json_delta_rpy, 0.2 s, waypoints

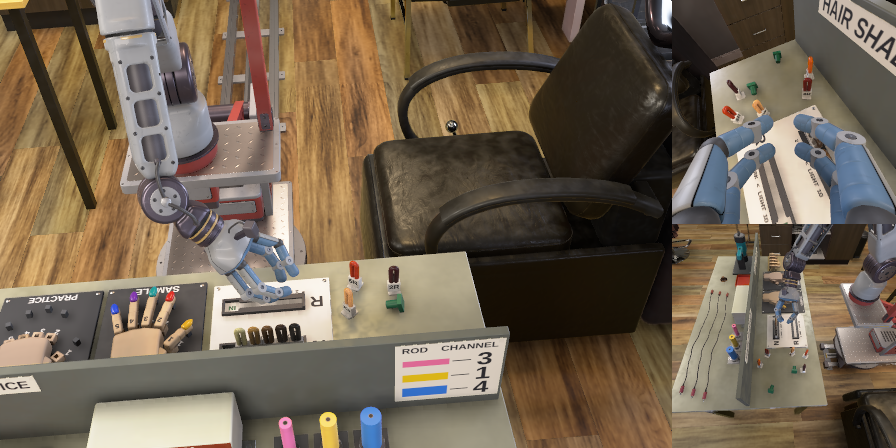R 768 228 128, 16 68 -72, 93 -35 -12, 22, tips 18 -19 146, 18 19 146, -18 20 146, -18 -18 146. Camera 1620 322 1077, -72 1 -69, 6 100 -5

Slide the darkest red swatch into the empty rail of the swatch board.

{"arm": {"position": {"x": -22.1, "y": 52.5, "z": -1.7}, "rotation": {"roll": 1.0, "pitch": -2.7, "yaw": 5.0}, "thumb": {"thumb_x": 0.0, "thumb_y": -0.2, "thumb_z": 0.1}, "index": {"index_x": 0.0, "index_y": 0.1, "index_z": -0.2}, "middle": {"middle_x": 0.0, "middle_y": -0.4, "middle_z": -0.1}, "ring": {"ring_x": 0.0, "ring_y": -0.3, "ring_z": 0.1}}}
